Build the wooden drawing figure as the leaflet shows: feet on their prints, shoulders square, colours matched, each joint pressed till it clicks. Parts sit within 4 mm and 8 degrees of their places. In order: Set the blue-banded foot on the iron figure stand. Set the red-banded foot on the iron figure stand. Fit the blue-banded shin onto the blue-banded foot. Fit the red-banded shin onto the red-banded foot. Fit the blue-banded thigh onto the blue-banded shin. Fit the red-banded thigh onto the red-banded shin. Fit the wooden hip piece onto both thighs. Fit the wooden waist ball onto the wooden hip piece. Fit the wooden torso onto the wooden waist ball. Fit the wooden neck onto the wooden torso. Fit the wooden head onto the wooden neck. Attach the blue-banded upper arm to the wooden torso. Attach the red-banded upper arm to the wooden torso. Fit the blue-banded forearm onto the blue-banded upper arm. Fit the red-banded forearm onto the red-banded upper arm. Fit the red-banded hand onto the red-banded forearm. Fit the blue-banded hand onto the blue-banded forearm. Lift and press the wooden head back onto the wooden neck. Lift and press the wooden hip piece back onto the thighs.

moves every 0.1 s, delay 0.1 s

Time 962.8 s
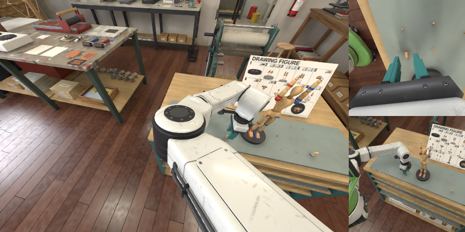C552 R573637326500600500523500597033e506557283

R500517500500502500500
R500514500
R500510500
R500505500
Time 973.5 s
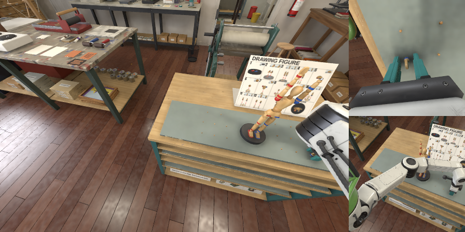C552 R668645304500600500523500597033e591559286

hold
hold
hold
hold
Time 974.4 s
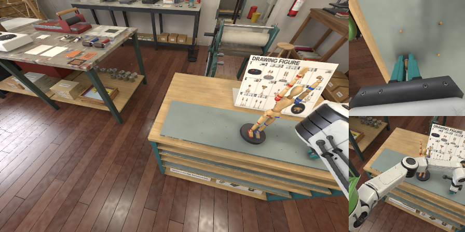C552 R668643304500600500523500597012e591558287

R496465499
R491456500
R485452500e480470515
R481450501
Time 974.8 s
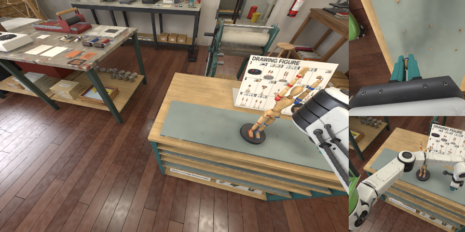C552 R664625304501600500523500597012e584549292

R478451503
R477452506
R477453510
R477453513e477471507
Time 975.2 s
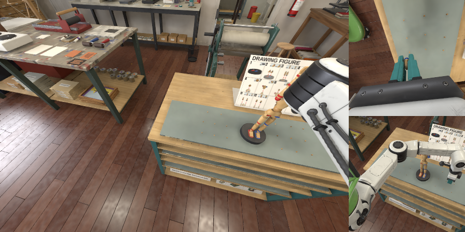C552 R655604306501600500523500597012e573537297

R477453515
R478453516
R479454516
R478454517e484474501
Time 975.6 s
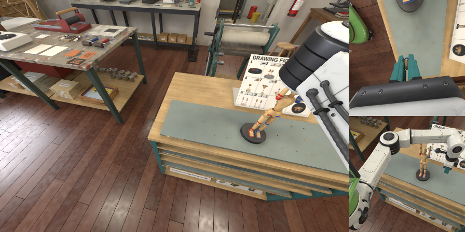C552 R645584313501600500523500597012e564526298

R478454517e482472499
R476455517
R474458517
R470459518
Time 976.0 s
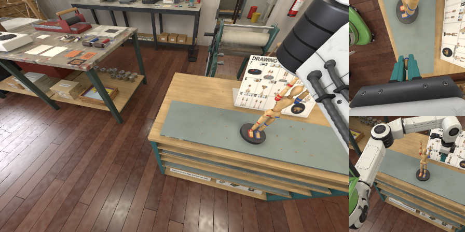C552 R635566320501600500523500597012e556516298

R466463518
R466469517500501500500e476483496
R468476516e479486496
R475485512e484492497
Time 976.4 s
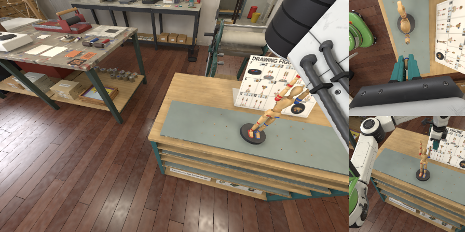C552 R621553328501600500524500597012e546510296

R483496508e488498498
R491501504
hold
R499500500
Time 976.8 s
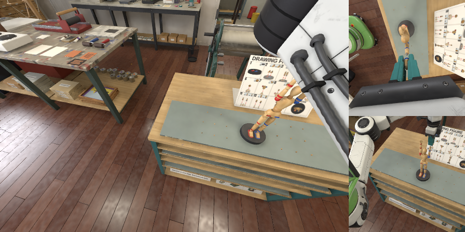C552 R616551330501600500524500597012e542509296

hold
hold
R499505500500500502500
R498511501501501504500
R499512501
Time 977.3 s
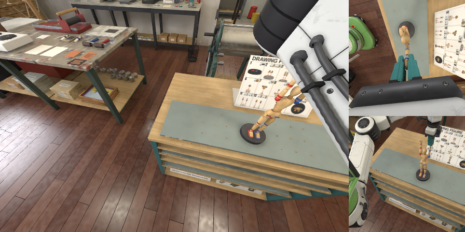C552 R615554330498600500524500597012e543510296

R500508500
R500506500
R500507500
R500507499
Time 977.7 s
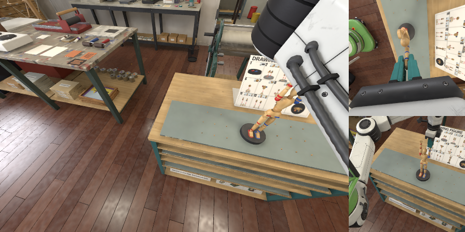C552 R615557330497600501525500597012e543511296

R500506499
R500504500
hold
hold
hold
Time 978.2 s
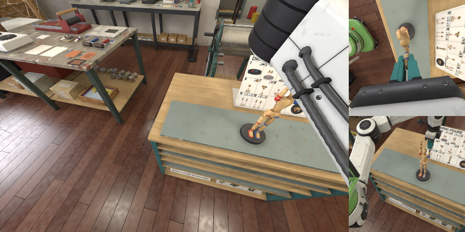C552 R615558330497600500525500597012e543512297

R500500500
R500498499
R500497499
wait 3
R500500500
R500501500
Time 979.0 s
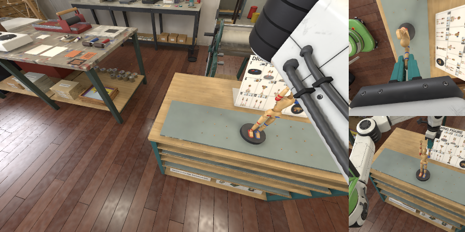C552 R615558330497600501525500597012e543512296

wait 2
R500500499500500500530
hold
R500500500
hold
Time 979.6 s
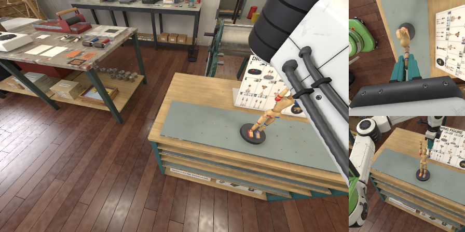C552 R615558330497600501525500597012e543512296

hold
hold
hold
hold
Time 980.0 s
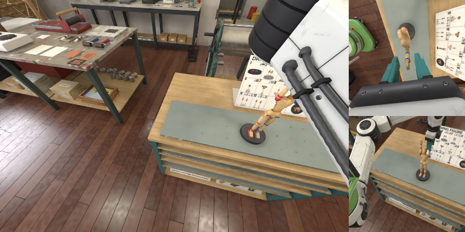C552 R615558330497600501525500597042e543512296

hold
R497501500
R494503501
R489508503500499499500
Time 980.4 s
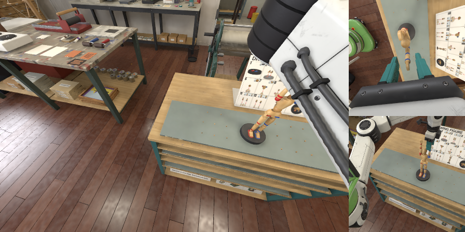C552 R614559330497600501525500597042e542513296

R486512504500499498500
R486516503500499498500e484507499
R488517502
R493516502
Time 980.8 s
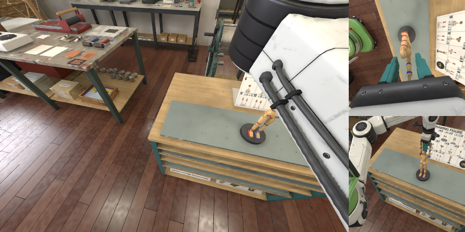C552 R609565332499600501523500597042e535516296

R496514501
R499511500
R500508500
R500504500
